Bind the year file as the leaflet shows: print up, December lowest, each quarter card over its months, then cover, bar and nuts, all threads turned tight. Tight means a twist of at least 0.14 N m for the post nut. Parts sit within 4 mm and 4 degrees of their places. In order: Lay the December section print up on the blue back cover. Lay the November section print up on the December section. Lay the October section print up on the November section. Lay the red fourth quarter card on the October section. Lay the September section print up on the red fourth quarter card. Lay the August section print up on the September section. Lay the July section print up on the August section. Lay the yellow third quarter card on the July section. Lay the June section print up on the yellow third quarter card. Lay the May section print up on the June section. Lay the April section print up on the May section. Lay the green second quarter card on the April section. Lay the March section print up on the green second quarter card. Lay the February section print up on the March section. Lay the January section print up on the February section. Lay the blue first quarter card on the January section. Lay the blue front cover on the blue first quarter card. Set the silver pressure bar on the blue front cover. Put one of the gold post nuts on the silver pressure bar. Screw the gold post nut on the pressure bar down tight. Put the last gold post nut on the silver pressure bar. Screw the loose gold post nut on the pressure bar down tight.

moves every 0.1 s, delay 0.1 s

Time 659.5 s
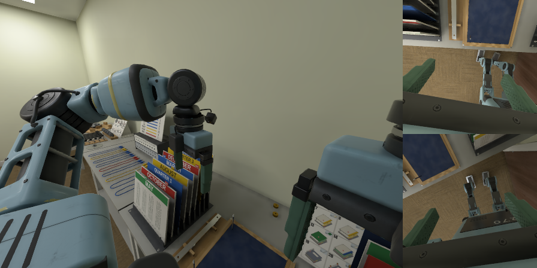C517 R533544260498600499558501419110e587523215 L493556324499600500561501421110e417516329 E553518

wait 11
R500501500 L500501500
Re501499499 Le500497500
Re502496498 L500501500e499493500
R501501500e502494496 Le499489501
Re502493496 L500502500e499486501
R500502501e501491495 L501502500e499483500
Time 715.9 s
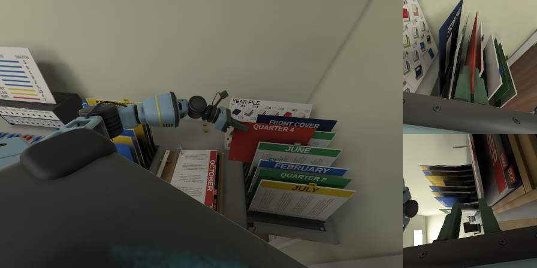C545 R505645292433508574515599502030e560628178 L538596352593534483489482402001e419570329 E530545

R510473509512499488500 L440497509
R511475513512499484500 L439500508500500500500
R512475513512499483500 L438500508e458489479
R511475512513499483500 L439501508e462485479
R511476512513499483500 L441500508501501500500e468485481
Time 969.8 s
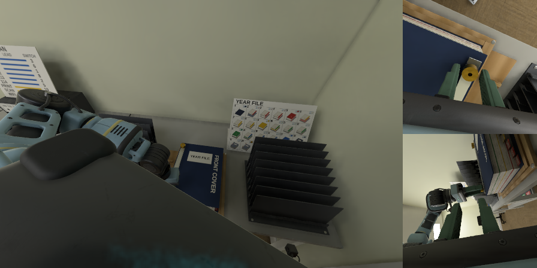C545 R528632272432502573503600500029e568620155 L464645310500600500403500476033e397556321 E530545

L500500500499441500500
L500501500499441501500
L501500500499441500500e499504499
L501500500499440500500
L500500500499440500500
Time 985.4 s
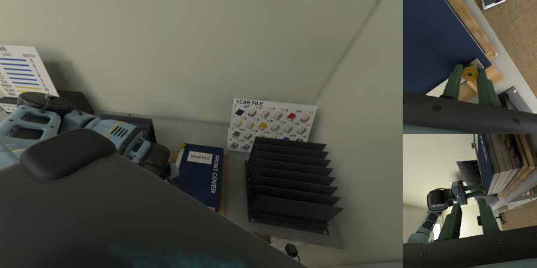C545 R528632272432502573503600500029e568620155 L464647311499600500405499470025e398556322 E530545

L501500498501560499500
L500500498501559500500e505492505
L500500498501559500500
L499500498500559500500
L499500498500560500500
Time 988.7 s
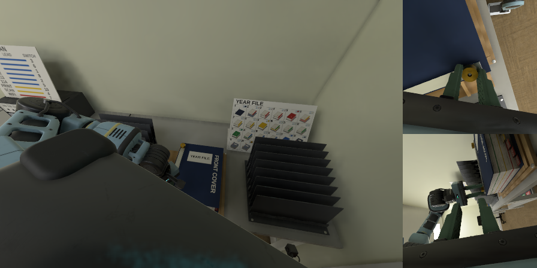C545 R528632272432502573503600500029e568620155 L464646310500600500430500429025e395560319 E530545

L500501500501542500500e504494504
L500501500501556500500
L500501500501559500500
L500500500501560500500
L500500501501560499500
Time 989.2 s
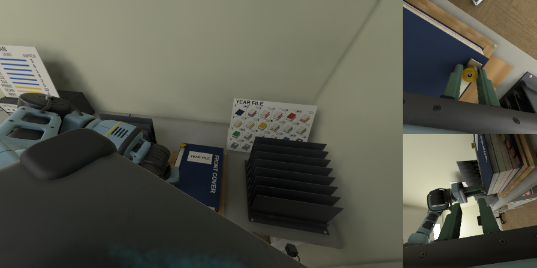C545 R528632272432502573503600500029e568620155 L464646310499600499400499506023e397557321 E530545

L501500501501560499500e504492504
L500500499500482500500
hold
L499500499499469500500
L500500500
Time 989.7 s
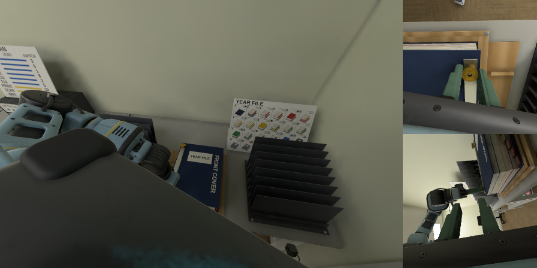C545 R528632272432502573503600500029e568620155 L464647310499600500403499524023e397557321 E530545

hold
L500500500500505500500
L500500500500516500500
L500500500500525500500
L500500500500527500500
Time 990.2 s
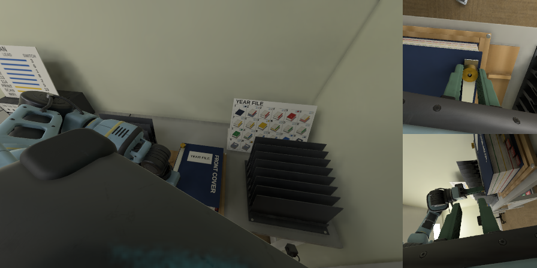C545 R528632272432502573503600500029e568620155 L464647310499600500407499537024e398557322 E530545

L500500500501524500500
L500500500501518500500
L500500500500512500500
L500500500500506500500
hold
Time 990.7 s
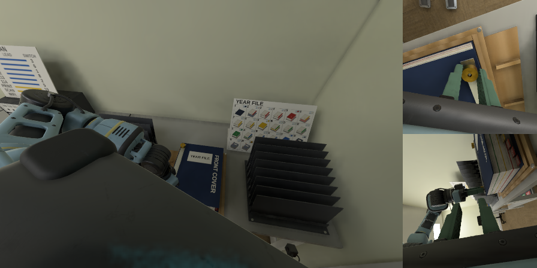C545 R528632272432502573503600500029e568620155 L464647310499600500424499565025e398556322 E530545

hold
L500500500500501500511
hold
hold
hold
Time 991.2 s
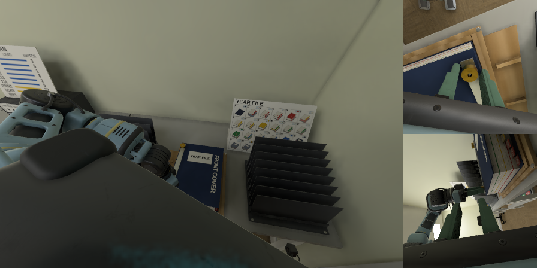C545 R528632272432502573503600500029e568620155 L464647310499600500425499566036e398556322 E530545

L500498500
L500492500
L499484500
L498474502500500500503
L497466506500500500512
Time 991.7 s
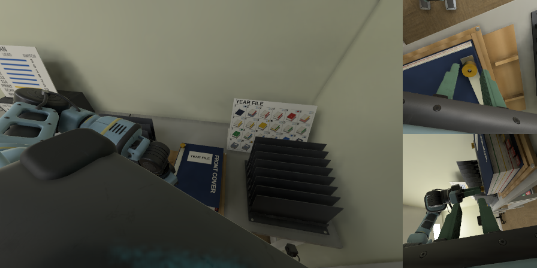C545 R528632272432502573503600500029e568620155 L464640311499600500425499566036e395553320 E530545

L495459510
L493457514500500501509
L492459515
L493465513500500501503
L495475509
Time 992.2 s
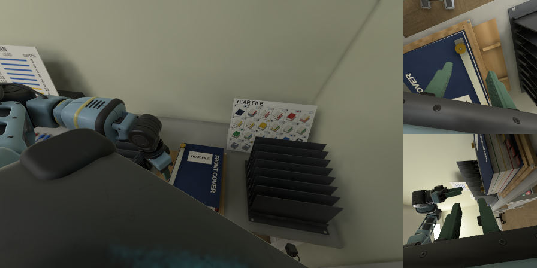C545 R528632272432502573503600500029e568620155 L461618317499600500425499566060e387546314 E530545

L498485505
L499494503
hold
hold
hold
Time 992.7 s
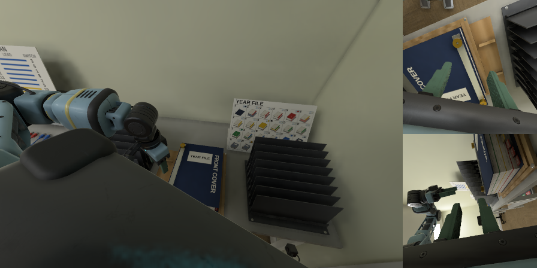C545 R528632272432502573503600500029e568620155 L460614318499600500425499566060e386545313 E530545

hold
hold
hold
hold
hold
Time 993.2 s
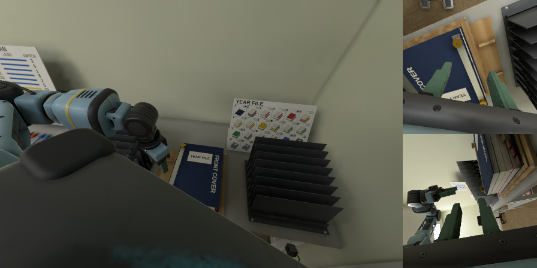C545 R528632272432502573503600500029e568620155 L460614318499600500425499566060e386545313 E530545

hold
hold
hold
hold
hold
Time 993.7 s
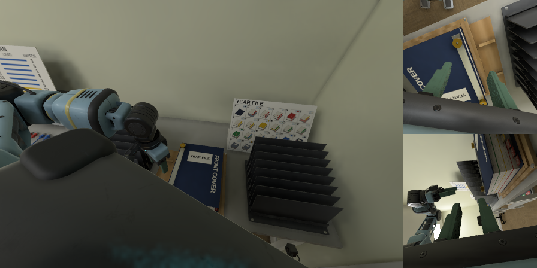C545 R528632272432502573503600500029e568620155 L460614318499600500425499566060e386545313 E530545

done
